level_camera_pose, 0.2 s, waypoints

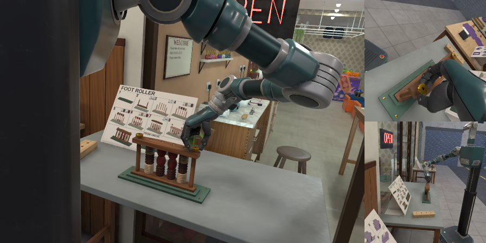R 75 330 847, 3 100 0, -100 3 0, 19, tips 15 30 124, 24 65 125, 6 63 124, -9 40 60, -21 40 54. Base. Camera 504, 3 28 96, 100 -9 0
R519583462503600500400503500019t500500500i500500500m500500500r500500500l500500500 B500500500

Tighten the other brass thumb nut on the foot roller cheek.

R519583462503600500403503523004t501509498i499493498m500497499r500501497l500500498
